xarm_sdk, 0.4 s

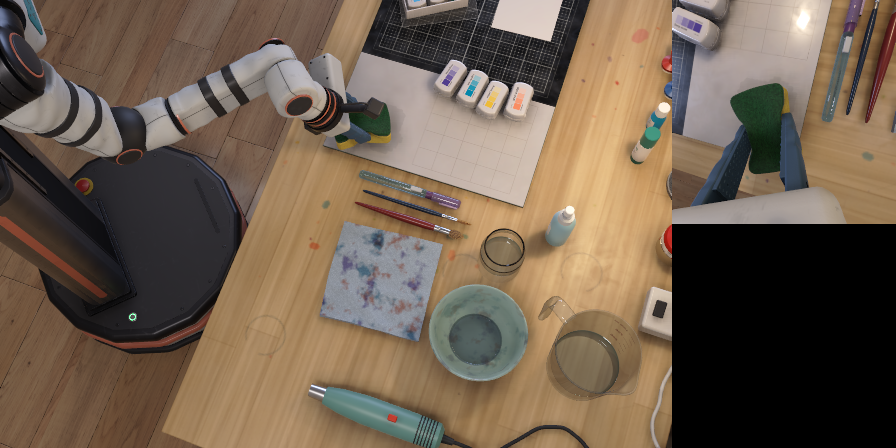R 505 -253 49, 44 -14 -89, -30 -95 0, 41. Camera 301 -843 1351, 7 33 -94, 91 -41 -8
arm.set_servo_cartesian([505.1, -253.2, 49.0, 179.9, -27.5, -17.4])
arm.set_gripper_position(367)

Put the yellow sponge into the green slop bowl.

arm.set_servo_cartesian([512.6, -327.3, 109.8, 177.5, -29.7, -24.0])
arm.set_gripper_position(347)
